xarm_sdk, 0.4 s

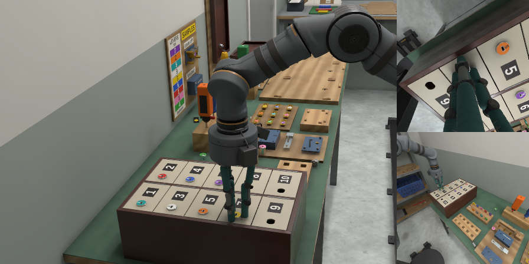R 561 234 148, 0 1 -100, 97 22 0, 22. Base. Camera 315 1107 755, 31 -85 -41, -95 -32 -6
arm.set_servo_cartesian([561.2, 233.5, 148.3, -179.8, -0.4, 102.9])
arm.set_gripper_position(143)
base.move(0.0, 0.0, 0.0)

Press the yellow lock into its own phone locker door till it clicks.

arm.set_servo_cartesian([561.2, 233.5, 148.4, -179.8, -0.4, 103.0])
arm.set_gripper_position(211)
